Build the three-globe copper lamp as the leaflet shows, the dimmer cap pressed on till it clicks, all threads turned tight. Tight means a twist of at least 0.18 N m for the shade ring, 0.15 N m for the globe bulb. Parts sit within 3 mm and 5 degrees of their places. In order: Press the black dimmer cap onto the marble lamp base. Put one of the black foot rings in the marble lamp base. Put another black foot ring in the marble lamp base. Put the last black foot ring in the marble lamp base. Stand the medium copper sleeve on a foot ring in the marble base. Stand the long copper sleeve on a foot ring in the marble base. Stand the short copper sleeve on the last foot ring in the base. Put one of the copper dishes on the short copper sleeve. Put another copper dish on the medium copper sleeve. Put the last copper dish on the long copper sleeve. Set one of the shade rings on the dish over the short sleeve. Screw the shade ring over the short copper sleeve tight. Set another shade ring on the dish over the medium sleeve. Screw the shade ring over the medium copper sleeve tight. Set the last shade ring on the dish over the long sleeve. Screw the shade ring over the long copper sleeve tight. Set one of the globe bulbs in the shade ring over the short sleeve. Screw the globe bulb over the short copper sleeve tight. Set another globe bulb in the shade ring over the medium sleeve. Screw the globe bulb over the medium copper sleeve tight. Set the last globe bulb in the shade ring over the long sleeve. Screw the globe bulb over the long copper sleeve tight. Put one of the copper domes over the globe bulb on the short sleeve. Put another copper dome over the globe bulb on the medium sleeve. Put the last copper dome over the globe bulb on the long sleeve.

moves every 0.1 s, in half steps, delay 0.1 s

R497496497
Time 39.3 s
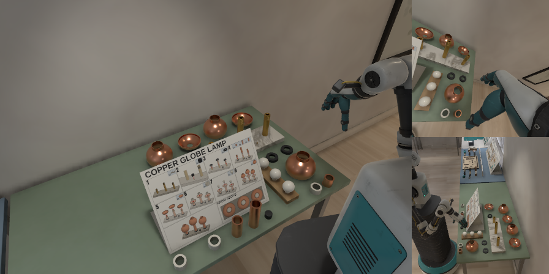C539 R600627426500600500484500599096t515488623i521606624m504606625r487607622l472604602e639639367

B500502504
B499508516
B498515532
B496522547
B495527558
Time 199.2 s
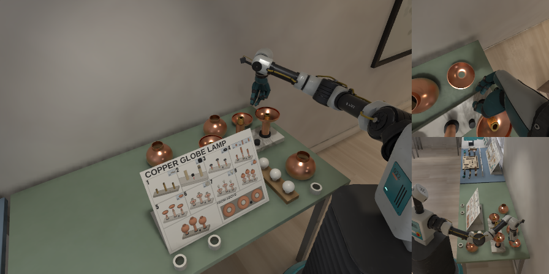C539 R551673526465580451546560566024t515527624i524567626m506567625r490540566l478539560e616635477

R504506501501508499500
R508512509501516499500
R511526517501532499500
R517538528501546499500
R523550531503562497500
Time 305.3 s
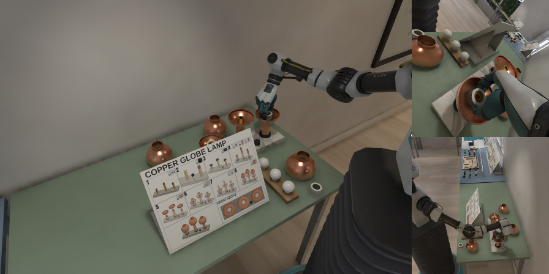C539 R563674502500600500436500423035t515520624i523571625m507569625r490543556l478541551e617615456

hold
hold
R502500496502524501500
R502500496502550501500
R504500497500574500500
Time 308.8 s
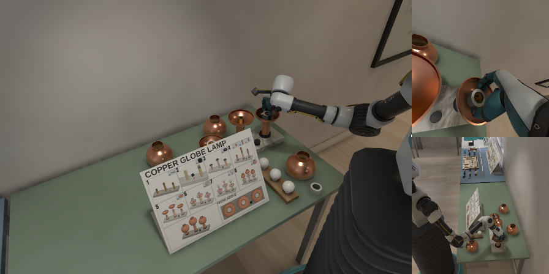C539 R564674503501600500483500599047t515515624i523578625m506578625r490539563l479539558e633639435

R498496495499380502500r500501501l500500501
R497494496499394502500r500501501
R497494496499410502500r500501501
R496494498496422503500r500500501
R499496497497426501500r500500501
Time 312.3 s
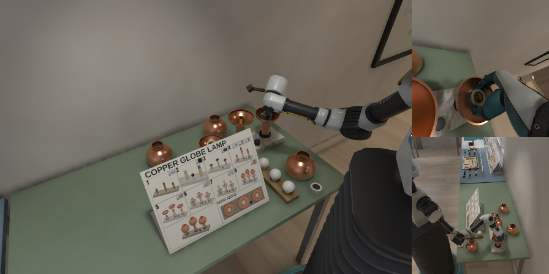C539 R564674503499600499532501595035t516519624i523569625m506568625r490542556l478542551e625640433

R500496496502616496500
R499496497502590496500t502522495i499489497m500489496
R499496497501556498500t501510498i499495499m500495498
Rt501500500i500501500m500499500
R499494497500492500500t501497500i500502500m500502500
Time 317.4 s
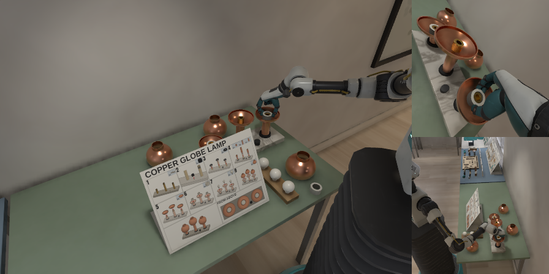C539 R563674502500600500414500551035t515519624i524570625m506569625r490543556l478542551e655619451

R501498498501614498500
R501498498501624498500
R501498498501630498500
R502498496501634498500
R500498496501632498500
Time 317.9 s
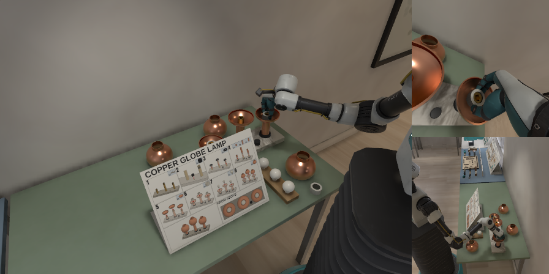C539 R564674503499600500493500600035t516519624i524569625m506568625r490543556l478542551e635639436

R500498496501634498500
R500496496499624497500
R500496496499600497500
R500496496499568497500t502515498i499493499m500494498
R499496497501532498500t501502500i500499500m500499500
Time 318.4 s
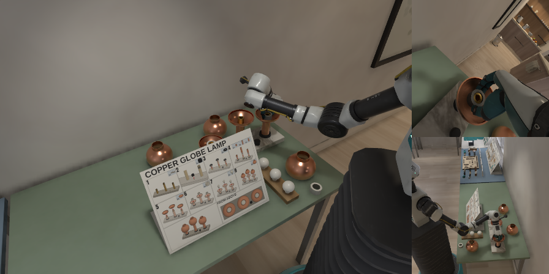C539 R564674502499600500582501558035t514519624i524569625m506568625r490543556l478542551e603634433

R499496497500500500500t501498500i500502500m500501500
R499496497500470500500t501496500i500504500m500503500
R499496497500442500500t501495500i500507500m500508500r500499501l500499501
R498496499500408500500t500497500i500506500m500509500r500499502l500500503
R501496498500382500500t500501500r500498506l501498505
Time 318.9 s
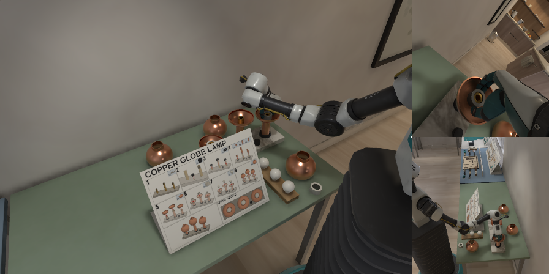C539 R564674502500600500579500562044t515514625i524574625m506573625r490543556l478542551e603635432

R501494498500370500500m501502500r500499504l500499503
R501494498502366501500r501497504l501498505
R499496497501368503500r500498504
R498498495499370502500t500501500m500499500
R497496494497376501500r500500502l500500502
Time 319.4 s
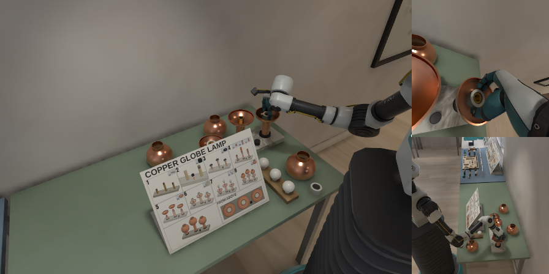C539 R564674503501600501485500599048t515515625i524577625m507578625r490539563l479539558e636638436

R496496495499384502500r500501501l500500501
R497494496498400504500r500501501
R498494499498416504500r500501501
R498494499499426502500
R498496499499428502500
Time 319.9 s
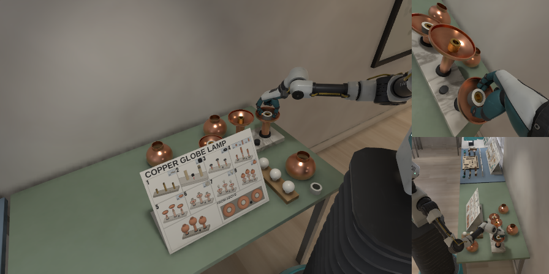C539 R564674502501600500412500548047t515516625i524577625m506578625r490540565l478539560e655619452

R500496500498426499500
R500496500498426499500
R499496497499424502500
R499496497499418502500
R499496497500410500500
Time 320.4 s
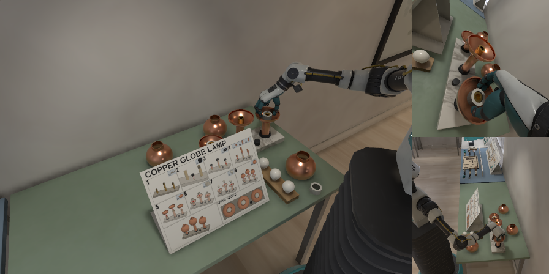C539 R564674502501600500401501488047t515516625i524577625m506578625r490540566l478539560e648615456

R498496495500408500500t500505500i500495500m500495500
R499496493500418500500
R499496493500436500500t500505500i500495500m500495500
R501496494499464497500t500500499i500495500m500495500
R500498496501492498500t499500500i500495500m500495500
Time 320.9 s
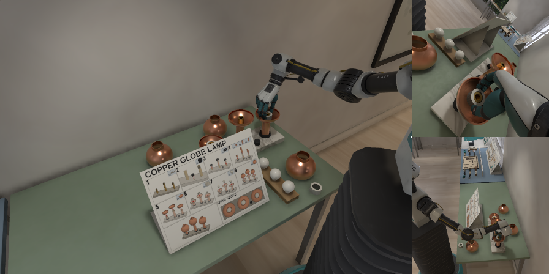C539 R563674502499600500431499428039t516519625i524573625m506573625r490540566l478539560e622616456

R502498496501524498500i500499500m500498500
R504498500501550498500t500512498i500498499m500498499r500500499l501500499
R504498500501572498500t501521496i499494498m500494497r500500497l501500497
R503498499501586498500t503525494i498489497m499490496
R502496496502590501500i498488497r500500497l501500497
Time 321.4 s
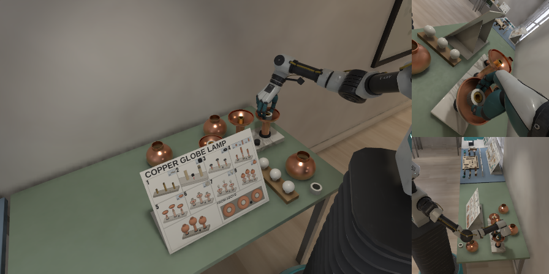C539 R563674502501600500416501445036t515520624i524571625m506570625r490540565l479539558e631618456

R501496498501586503500i498487497m500488496r500500497l501500497
R501496498501580503500
R499496497500576500500r500500497l500500498
R499496497500576500500
R499496497502576501500r500501497l500501498
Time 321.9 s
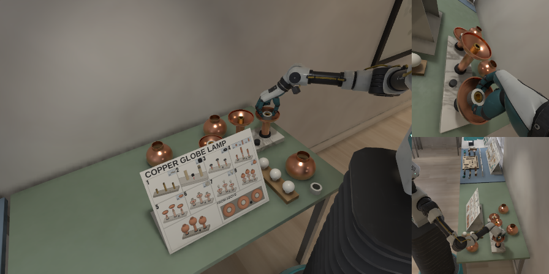C539 R563674502501600500401501513035t515521624i524571625m506570625r490540560l479539554e653614455

R499496497502576501500
R501496498503582499500
R501496498501596498500t505523494r499501499l500501499
R500496500501608498500
R500496500501622498500
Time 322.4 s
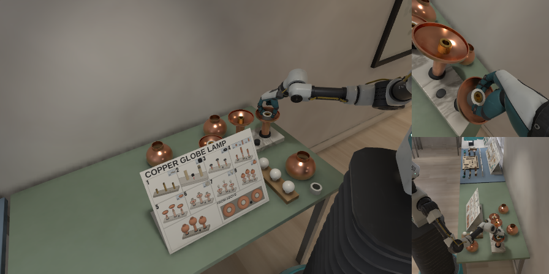C539 R564674502500600499431500572035t515521624i524571625m506570625r490541557l479540552e653625447

R501496498503630499500r500501499l500501499
R499496497501632498500
R499496497501634498500t502523494m499490497r500501499
R499496497500634496500
R499496497500630496500
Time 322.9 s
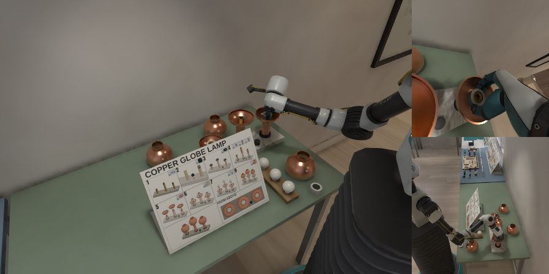C539 R564674502498600499530501595035t516520624i524570625m506569625r490542556l478542551e623640432

R499496497500608496500
R499496497502576496500t502518496i499491498m500493498
R501494498501540498500t502506499i500497499m500497499
R501494498500510500500t501499500i500501500m500501500
R501494498500480500500t501497500i500503500m500503500
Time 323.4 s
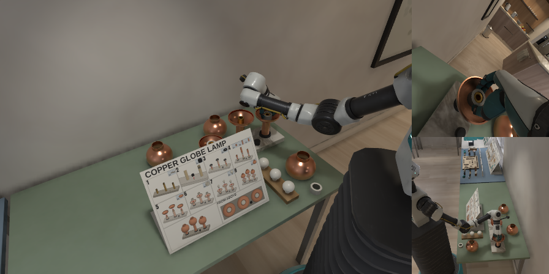C539 R564675502500600500588500547035t514520624i524570625m505570625r490542556l478542551e599632433

R501494498500452500500t502495500i500505500m500505500
R500494500500416500500i500506500m501507500r500500503l500498504
R501494498500388500500t500498500r500499504l500499503
R502494496500374500500t499501500r500498507l501498506
R502494496502368501500r500500504l501499504
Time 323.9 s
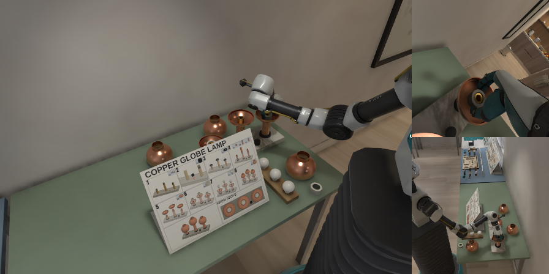C539 R564674503500600499556501583048t516514624i524577625m506577625r490542558l478540554e613639432

R499496497502368501500r500500504l500500503
R497496496500368500500r500500502l500500502
R497496496499372502500r500500502
R497496496499382502500r500500502
R497496496498396504500r500499501l500500501
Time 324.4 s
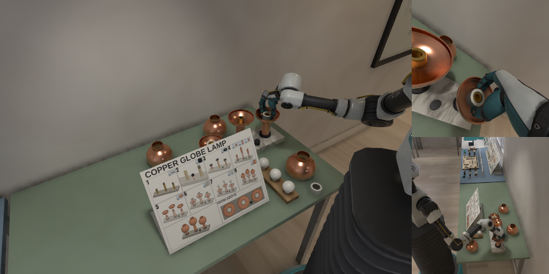C539 R564674502501600500450500587047t515516624i524578625m506578625r490541564l478539559e647632442

R496494498498414504500r500499501
R498494499499424502500
R500496500500428500500
R500496500498426499500
R500496500497426501500
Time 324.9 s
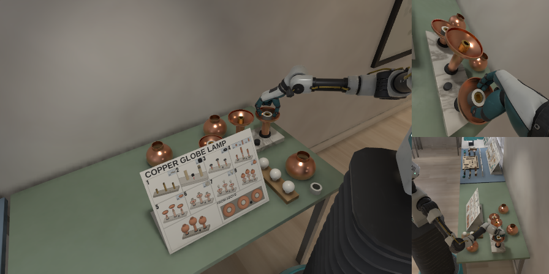C539 R563674502501600501404500528047t515516624i524578625m506578625r490540566l478539559e655615454

R498496499499424502500
R499496497499420502500
R499496497500414500500
R498496495500410500500t500503500i500497500m500496500
R498498495500416500500t500505500i500495500m500495500
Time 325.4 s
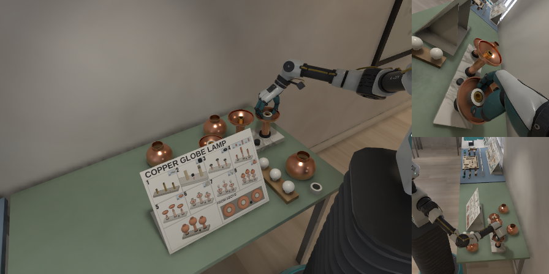C539 R564674502500600500407500464047t515516624i524578625m506578625r490540566l478539559e640616457

R499498493500428500500m500495500
R501498494501454498500t500499500i500496500m500495500
Rt500499500i500496500m500495500
Ri500496500m500495500
Ri500496500m500495500
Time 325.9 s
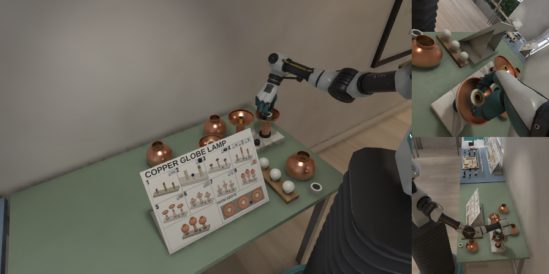C539 R563674502499600500436500423039t515516624i524571625m506570625r490540566l478539559e618616456

Rt500503500i500499500m500499500
R504498497t500512498i499496499m500496498r500500499l501500499
Rt501521496i499492498m500492496r500500497l501500497
Rt502524495i499489498m500489496
Ri499489497r500500497l501500497
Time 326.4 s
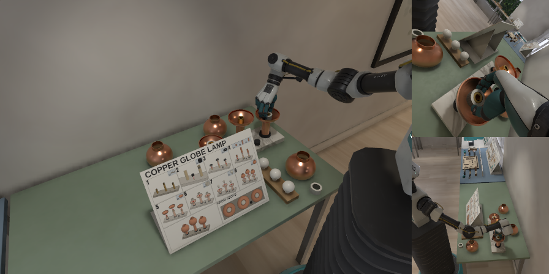C539 R563674502500600500436500423035t515519624i524570625m506569625r490540564l479539558e618616456

R505498496t502523495i499488497m500488496r500500497
Rl500500498
Rr500500497l500500498
hold
Rr500501497l500501498
hold
R505498496500508500500
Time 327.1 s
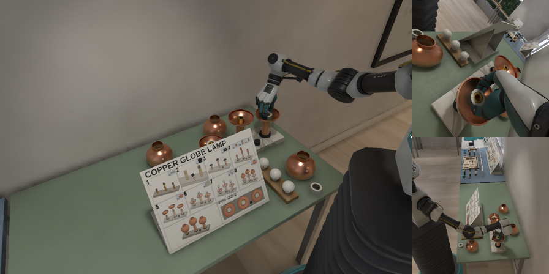C539 R563674502500600500436500424035t515519624i524569625m506568625r490540559l479540553e618616456

R505498498500530500500r499501499l500501499
R505498498500554500500
R505498498500576500500
R505498498500590500500t504523495i498488497r500501499l500501499
R505498498500592500500
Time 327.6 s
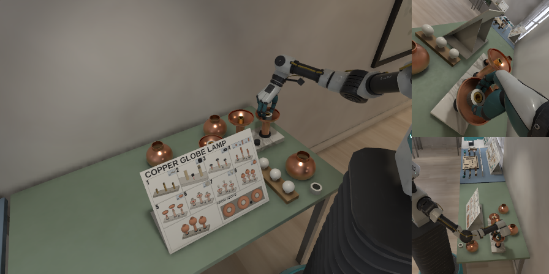C539 R563674502500600501415501447034t514520624i524570625m507569625r490541557l478541552e633618456

R504500497500584500500
R504500497500580500500
R504500497500576500500
R502500496500576500500
R503500495500576500500
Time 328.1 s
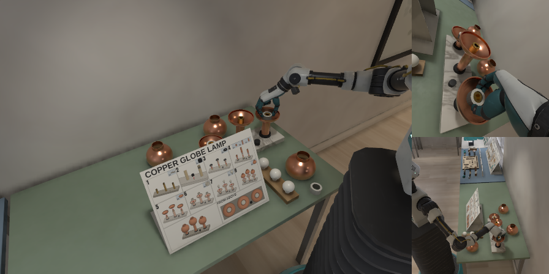C539 R563674503501600500401501515034t516520624i524570625m507569625r490542556l478542551e653615455

R503498495502576501500
R502500496500584500500
R502500496500598500500
R502500496500612500500
R502500496501624498500
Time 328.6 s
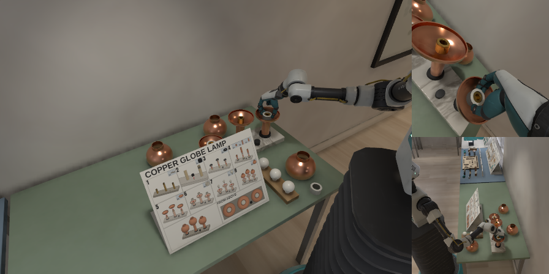C539 R564674503500600499433500574034t516520624i524570625m507569625r490542556l478542551e652626447

R501500498501630498500
R501500498501634498500
R500500496501634498500
R500500496501634498500
R500498496499624497500
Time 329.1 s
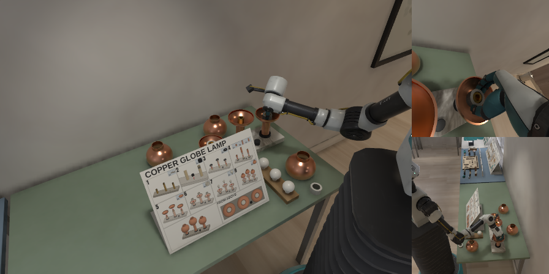C539 R565675502499600500535501594034t517519625i524569625m507568625r490542556l478542551e621640432

R499498497499602497500
R499498497501572498500t502516497i499493498m499493498
Rt501504500i500498500m500498500
R501498498501504498500t501498500i500502500m500501500
R501496498500474500500t501497500i500504500m501503500
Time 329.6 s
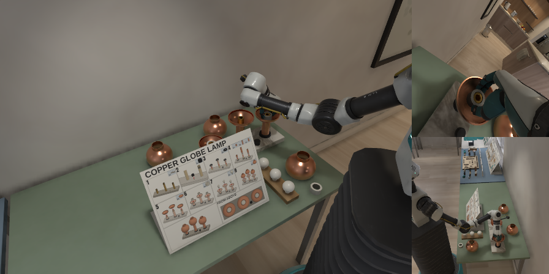C539 R565675502500600500589500546036t514518625i524569625m506568625r490542556l478542551e599632433

R498496499500446500500t501495500i500508500m500509500r500500501l500500501
R500494500500410500500m500510500r500500503l501498503
R501492498500384500500t500500499m500507500r500499503l501497504
R502492496502370501500t500502500m500502500r500498507l500499504
R499494497501368503500r500499505l500500503
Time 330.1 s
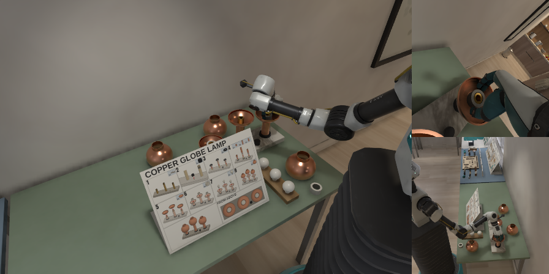C539 R564675503501600499552500585049t515513625i524577625m506577625r490542559l479540554e614639431

R499496497499366502500r500500504l500500503
R497496496499370502500r500500502
R496496495499374502500t499501500r500500502l500500502
R496496495499382502500
R496494495498398504500r500500501l501500501
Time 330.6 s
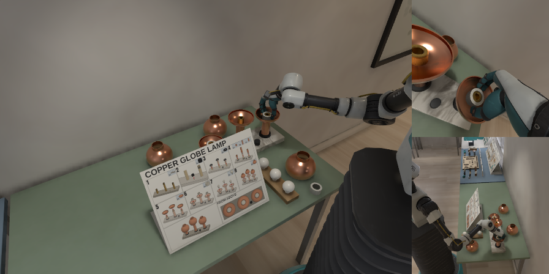C539 R564674502501600500447500585048t515515625i524578625m506578625r490540565l478540558e648631443

R497494496498416504500
R498494499499424502500l501499501
R498494499499426502500
R498494499499426502500
R498496499497428501500
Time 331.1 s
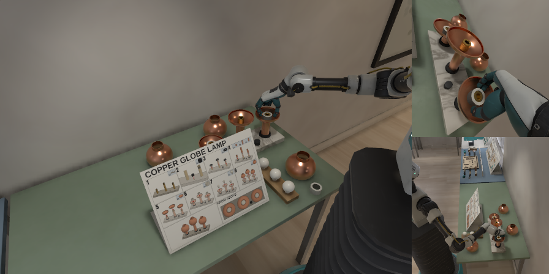C539 R564674502501600501403501526047t515516625i524578625m506578625r490540566l479539560e655615454

R499496497498426499500
R497496496500422500500
R499496497500414500500
R500496496499410502500t500505500i500495500m500495500
R499496493499418502500
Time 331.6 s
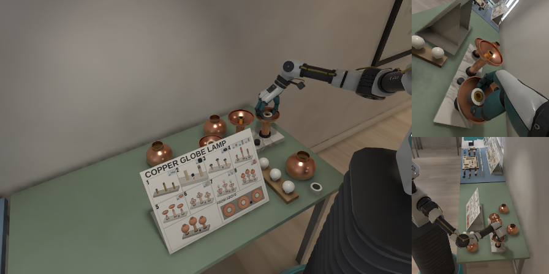C539 R564674502501600501408501462047t515516625i524578625m506578625r490540566l479539560e639617456

R499498493500430500500t500505500i500495500m500495500
R501498494501458498500t500505500i500495500m500495500
R500498496501484498500t500500499i500495500m500495500
R502500496501518498500i500495500m500494500
R503500499501546498500t500510498i499497499m500497498r500500499l500500499
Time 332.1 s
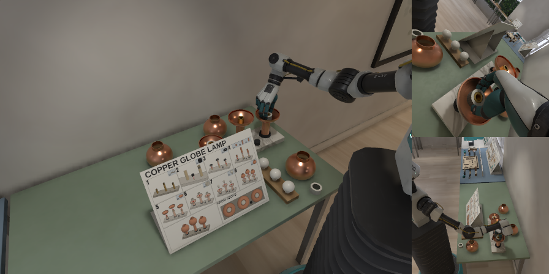C539 R564674502499600500435499424038t516518625i524571626m506571626r490540566l479539560e619616456

R504498500501572498500t501521496i499495498m500494497r500500497l500500497
R505498503501588498500t502528493i498491497m499491496
R503498499500592500500t502525494m499489496r500500497l501500497
R501498498502588501500t502523494i498488497m499488496r500500497l501501497
R501498498502580501500r500500497
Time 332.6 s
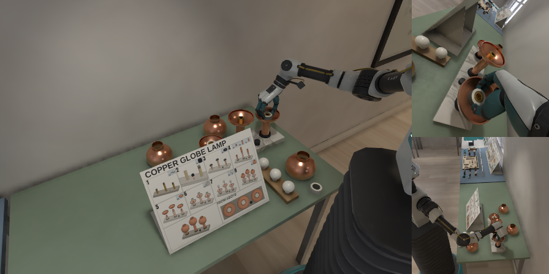C539 R564675502501600500404501471035t515522624i524571625m506572625r490540563l479539557e642617456

R500498500502578501500r500500497l500500498
R500498500500576500500r500500497l500500498
R500498500502576501500
R500498500502576501500
R500498500502578501500t501523494r500501498l500501499
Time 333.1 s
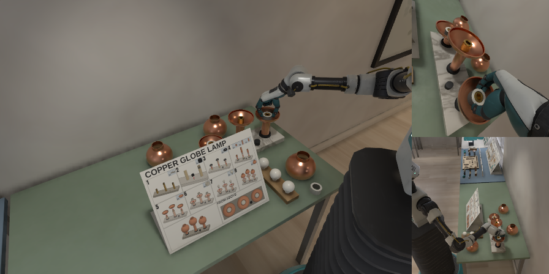C539 R564675502500600500407501536035t516521624i524571625m506571625r490540559l479540553e655616453

R502498501500592500500
R502498501501606498500
R502498501501620498500r499501499l500501499
R502498501501626498500
R502498501501612498500
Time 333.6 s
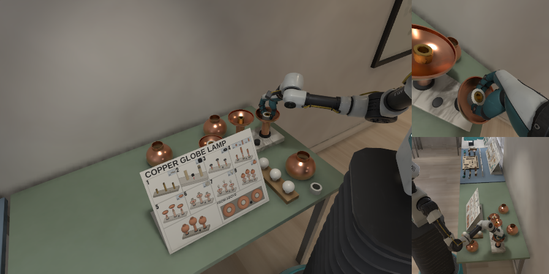C539 R564675502499600499461500592035t516521624i524571625m506571625r490541557l478541552e645634441

R503498499502588496500r500502499
R504498500502570496500
R507496499501566498500
R507496499501566498500t509524494i498491498
R508498498501566498500
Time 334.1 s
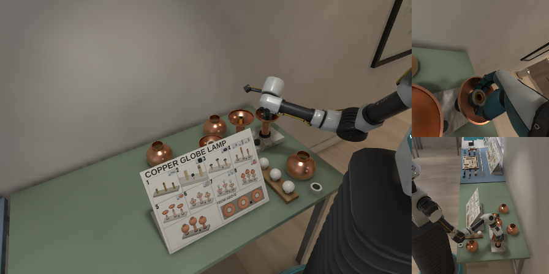C539 R563675502499600500535500594034t509521624i525569625m506571625r490543556l478542551e620641432

R508496498501566498500t513524494i497491498
R508496498498566499500
R506496497498568499500t517524494i496490497
R503496499500566500500
R500496500501548498500t518524494i497488497m500493498
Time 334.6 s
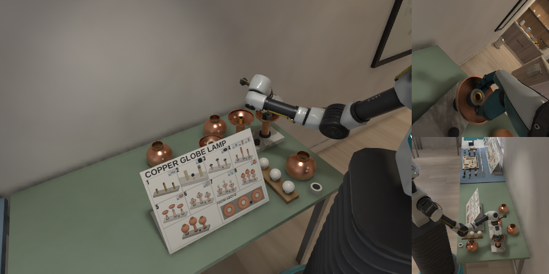C539 R565675502500600500578500562032t507522623i525570625m506568624r490543556l478542551e605636432

hold
Rt520523494m500496499
R498496508501502503500
hold
Ri497486496
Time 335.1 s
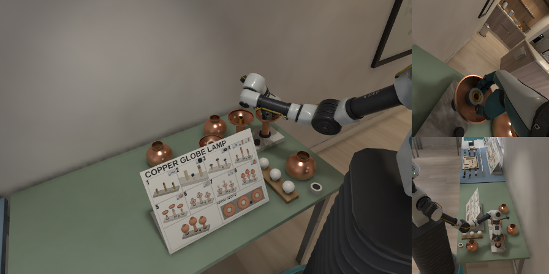C539 R565675501501600499589499545029t507524623i524570625m506566624r490543556l478542551e599632433

R495496509t512513498i498492498m500497499
Rt502502500i500499500m500499500
Rt500498500i500502500m500502500
Rt502496500i500504500m500504500
Rt505492500i500508500m500509500r500499501l500499501
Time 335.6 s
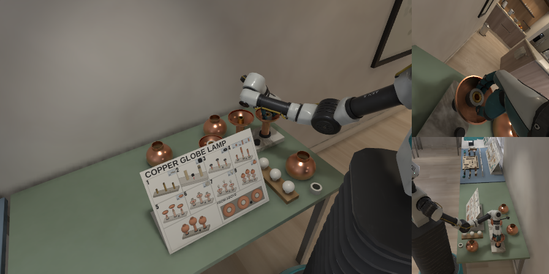C539 R565675501501600500590499544033t504522623i524571625m506568624r490543556l478542551e599632433

Rt509493501i500506500m500510501r500499502l500500503
Rt510496501r500498506l500499503
Rt506499501m501503501r500499504l501498506
Rt502501500r500499507
Rl500500503
